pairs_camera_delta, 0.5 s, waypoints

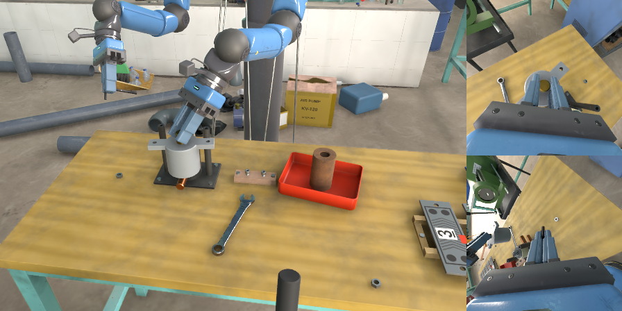R -336 -183 1022, 7 99 -11, -67 13 73, 5. L -119 -46 836, -52 85 10, -61 -45 65, 22. Base. Camera 662, -2 -81 -58

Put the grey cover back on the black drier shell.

R: position x=+0 y=-2 z=+1 rotation rx=-0.1 ry=+0.0 rz=+0.0 grip=-5 | L: position x=-13 y=-153 z=+48 rotation rx=-0.6 ry=+7.1 rz=+5.5 grip=-11 | base forward=+0 left=+0 turn_left=+0.0
